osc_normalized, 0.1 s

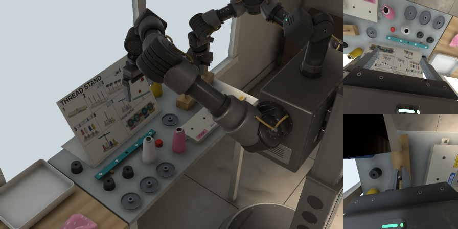R 601 -185 105, 4 -17 -98, -97 -25 0, 9. L 545 274 319, 0 0 -100, 0 100 0, 110. Camera -303 1138 1309, 46 -57 -68, -78 -63 0

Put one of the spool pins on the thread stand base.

[-0.002, -0.002, 0.031, 0.000, 0.000, 0.000, 1.00, 0.000, 0.000, 0.000, 0.000, 0.000, 0.000, -1.00]
